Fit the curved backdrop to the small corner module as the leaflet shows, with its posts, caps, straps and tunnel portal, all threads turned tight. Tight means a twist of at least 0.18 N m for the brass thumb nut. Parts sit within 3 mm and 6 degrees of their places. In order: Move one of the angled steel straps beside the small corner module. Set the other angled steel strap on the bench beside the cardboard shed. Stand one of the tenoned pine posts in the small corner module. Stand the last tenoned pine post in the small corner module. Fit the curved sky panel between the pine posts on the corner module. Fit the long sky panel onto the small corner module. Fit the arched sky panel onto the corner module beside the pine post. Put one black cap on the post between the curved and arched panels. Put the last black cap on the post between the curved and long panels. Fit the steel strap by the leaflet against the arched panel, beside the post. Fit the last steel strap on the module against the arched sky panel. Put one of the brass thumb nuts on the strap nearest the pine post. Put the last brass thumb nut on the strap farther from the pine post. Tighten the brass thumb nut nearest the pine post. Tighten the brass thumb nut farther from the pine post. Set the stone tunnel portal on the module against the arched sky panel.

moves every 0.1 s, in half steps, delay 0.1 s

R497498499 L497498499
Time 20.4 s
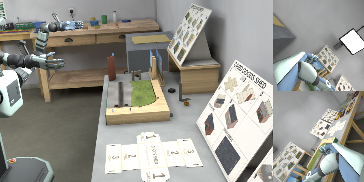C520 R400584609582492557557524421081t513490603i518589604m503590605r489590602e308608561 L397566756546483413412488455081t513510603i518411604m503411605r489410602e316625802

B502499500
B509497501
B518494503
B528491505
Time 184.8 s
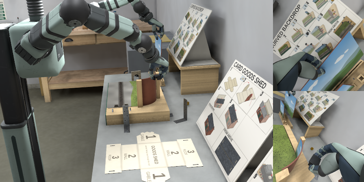C520 R516597558486595528589499546026t513517604i520556605m505556605r491537547e449521495 L527585683501600500400501495000t513467604i520455605m506456606r492468550e439542697

L500516394
L499514392498500496500
L498514395498500496500
L490516398
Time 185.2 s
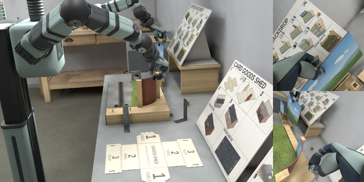C520 R516597558486595528589499547026t513517604i520556605m505556605r491537547e450521495 L527589660504600499400503496000t513467604i520455605m506456606r492468550e445543692

L475516402497500497500
L460512408e515480474
L443510420499500498500e507458475
L434508428499500498500e503450475
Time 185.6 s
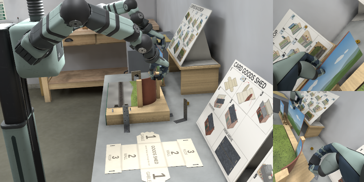C520 R516597558486595528589499546026t513517604i520556605m505556605r491537547e449521495 L522593639505600497400505496000t513467604i520455605m506456606r492468550e449538686

L439510430e509458468
L452512435e516466459
L479512450500500500500e516478461
L499508466e518496469
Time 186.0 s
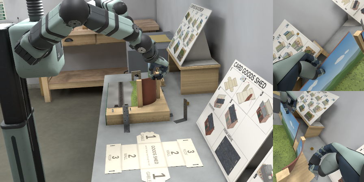C520 R516597558486595528589499546026t513517604i520556605m505556605r491537547e450521495 L510595624506600497400506496000t513467604i520455605m506456606r492468550e451530678

L504504479e513504479
L502502488
hold
L497498499
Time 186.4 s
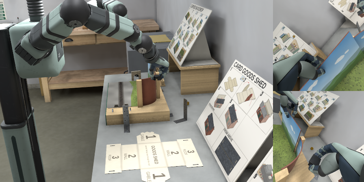C520 R516597558486595528589499547026t513517604i520556605m505556605r491537547e449521495 L511597619506600497400506496000t513467604i520455605m506456606r492468550e453531675

hold
hold
hold
hold
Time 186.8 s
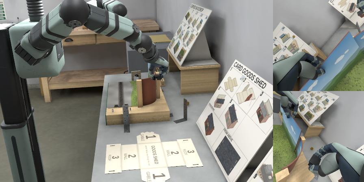C520 R516597558486595528589499546026t513517604i520556605m505556605r491537547e449521495 L512597619506600497400506496000t513467604i520455605m506456606r492468550e453531675

hold
hold
hold
Rt500509498
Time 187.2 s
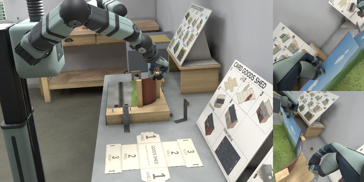C520 R516597558486595528589499546026t513517604i520556605m505556605r491537547e449521495 L511597619506600497400506496000t513467604i520455605m506456606r492468550e453531675

hold
L497498503
L495498504
hold
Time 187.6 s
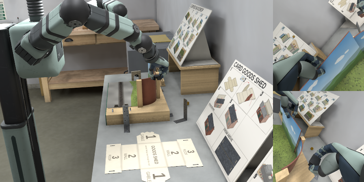C520 R516597558486595528589499546026t513517604i520556605m505556605r491537547e449521495 L511597620506600497400506496000t513467604i520455605m506456606r492468550e453531675

hold
hold
L500500500501500497500
L500502500500500496500
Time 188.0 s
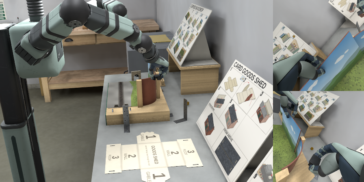C520 R516597558486595528589499546026t513517604i520556605m505556605r491537547e449521495 L511597620506600497400506496000t513467604i520455605m506456606r492468550e453531675

L499502498502498495500
L500502500502498495500
L502502499
L502502499499502498500
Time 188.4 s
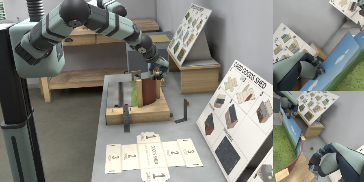C520 R516597558486595528589499546026t513517604i520556605m505556605r491537547e449521495 L512598620510600498401510495000t513467604i520455605m506456606r492468550e453531674

L500502500
L499502503500502500500
L499502503
L500500500
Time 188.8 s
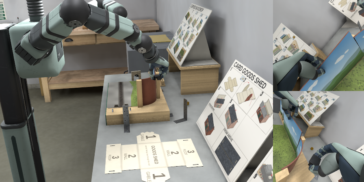C520 R516597558486595528589499546026t513517604i520556605m505556605r491537547e449521495 L513599620510599498401510497000t513467604i520455605m506456606r492468550e454532675

hold
L498500501500502500500
hold
hold
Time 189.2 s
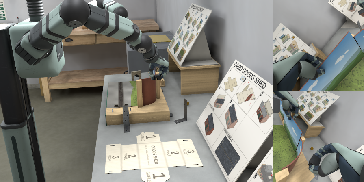C520 R516597558486595528589499546026t513517604i520556605m505556605r491537547e449521495 L513599620510600498401510497000t513467604i520455605m506456606r492468550e454532675

hold
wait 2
L496498500499500498500
L496498500500498496500
L496500500
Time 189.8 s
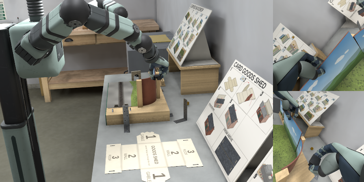C520 R516597558486595528589499546026t513517604i520556605m505556605r491537547e449521495 L513599619511599498401511497000t513467604i520455605m506456606r492468550e454532675

L496500500
L496502500499500498500
L496504500
L496504500499498498500
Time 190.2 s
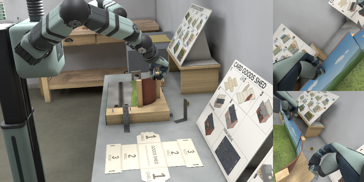C520 R516597558486595528589499546026t513517604i520556605m505556605r491537547e449521495 L513600619512599498401512497000t513467604i520455605m506456606r492468550e454532675

L496504502
L498504501
hold
L496500500
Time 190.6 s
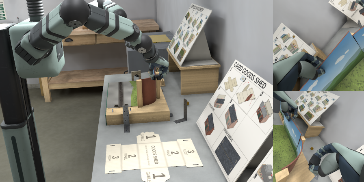C520 R516597558486595528589499546026t513517604i520556605m505556605r491537547e449521495 L513601619513599498401513496000t513467604i520455605m506456606r492468550e454533674

hold
hold
L498498501
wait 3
L500504500501500502500
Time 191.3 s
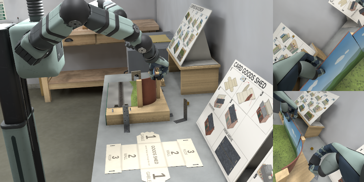C520 R516597558486595528589499546026t513517604i520556605m505556605r491537547e449521495 L513601619513599498401513496000t513467604i520455605m506456606r492468550e454533674

L502510499502500504500
L501512497503500503500
L500512500503500503500
L500514500
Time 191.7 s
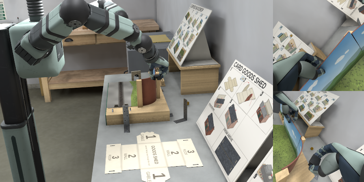C520 R516597558486595528589499546026t513517604i520556605m505556605r491537547e449521495 L513604619511599499401510496000t513467604i520455605m506456606r492468550e455534673

L500512500
L498506501
L496502502
hold
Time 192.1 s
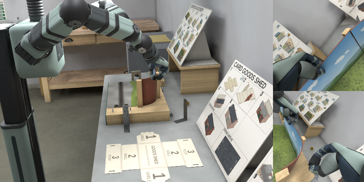C520 R516597558486595528589499546026t513517604i520556605m505556605r491537547e449521495 L514606619510599500401510496000t513467604i520455605m506456606r492468550e456535672

hold
Lt501492497i499503499m499504498
Lt500497499i500501499m500501499
Lt500501500i500499500m500499500
hold
Lt500501500i500499500m500499500
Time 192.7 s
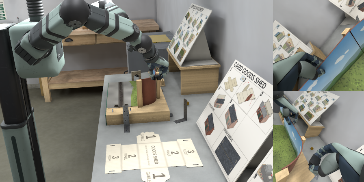C520 R516597558486595528589499546026t513517604i520556605m505556605r491537547e449521495 L514606619510600500401510496001t513468604i520454605m506454606r492468550e456535672

Lt500501500i500499500m500499500
Lt500503500i500497500m500497500
Lt500507500i500493500m500492499r500499502
Lt500506500i500494500r500499504
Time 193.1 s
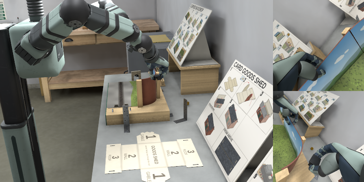C520 R516597558486595528589499547026t513517604i520556605m505556605r491537547e449521495 L514606619510600500401510496007t513471604i520451605m506451606r492468550e456535672

Lt500504500m499495499
Lm499498500r500499504
hold
hold
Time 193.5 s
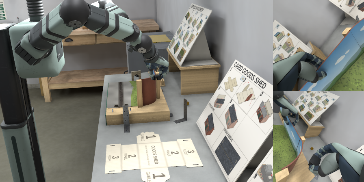C520 R516597558486595528589499546026t513517604i520556605m505556605r491537547e449521495 L514606619510600500401510496016t513475604i520447605m505446605r492467555e456535672

hold
L498496501
L498486501
L496474502
L496466502
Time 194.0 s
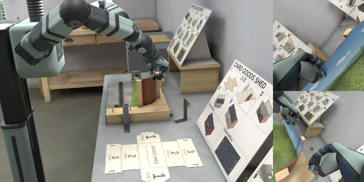C520 R516597558486595528589499546026t513517604i520556605m505556605r491537547e449521495 L514603619510600500401510496016t513475604i520447605m505446605r492467555e455533672

L497464499
L497478499
L498492501
hold
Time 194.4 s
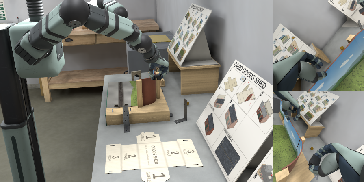C520 R516597558486595528589499546026t513517604i520556605m505556605r491537547e449521495 L514599619510600500401510496016t513475604i520447605m505446605r492467555e454531672

Rt501509499
L496494502t500502500i500498500m500498500
L496474500
L496456506503500501500
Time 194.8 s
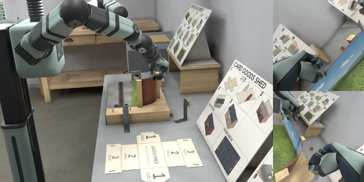C520 R516597558486595528589499547026t513517604i520556605m505556605r491537547e449521495 L514597619510600500401510496018t513476604i520446605m505445605r492467555e454529672

L498458533505500502500e479470513
L501470565505500502500
L501488586505500502500
L502502599506498504500
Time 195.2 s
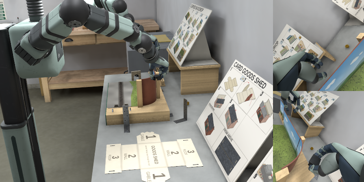C520 R516597558486595528589499546026t513517604i520556605m505556605r491537547e449521495 L514590631508600504400508496019t512477604i520445605m505444605r492467555e448525679

L501506601506498504500
L500508600
L501508597505500502500e464526554
L502506599506498504500e467526546
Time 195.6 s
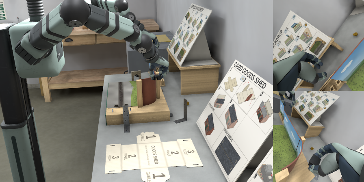C520 R516597558486595528589499546026t513517604i520556605m505556605r491537547e449521495 L514592653506600508400506496019t512477604i520445605m505444605r492467555e439529692

L502508599506498504500
L502508599505500502500
L501506597505500502500
L499506598507498501500
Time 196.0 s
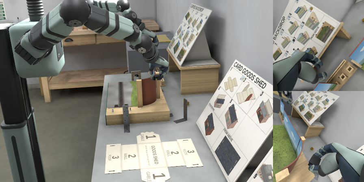C520 R516597558486595528589499546026t513517604i520556605m505556605r491537547e450521495 L515594676503599512400503495019t512477604i520445605m505444605r492467555e431534701

L501504597507498501500
L503506596505500502500
L501506592506500504500
L500508584e495518509
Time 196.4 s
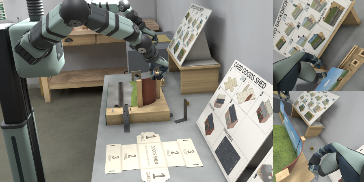C520 R516597558486595528589499546026t513517604i520556605m505556605r491537547e450521495 L515596697500599516400501495019t512477604i520445605m505444605r492467555e426536704

L499518561504498500500
L498526531503500501500
L498516512
L499504503
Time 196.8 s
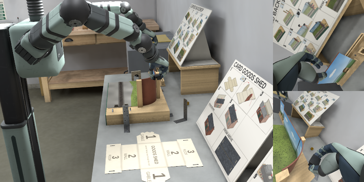C520 R516597558486595528589499546026t513517604i520556605m505556605r491537547e450521495 L515600707499598517400500495019t512477604i520445605m505444605r492467555e425540706

hold
hold
L497498497
hold
L499510498
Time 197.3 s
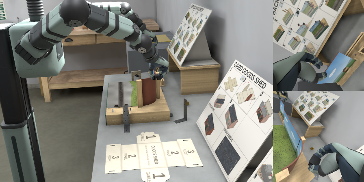C520 R516597558486595528589499546026t513517604i520556605m505556605r491537547e450521495 L515600707499598518400500495019t512477604i520445605m505444605r492467555e425540706

L501528497502498504500
L502542495
L500542496
L497530499
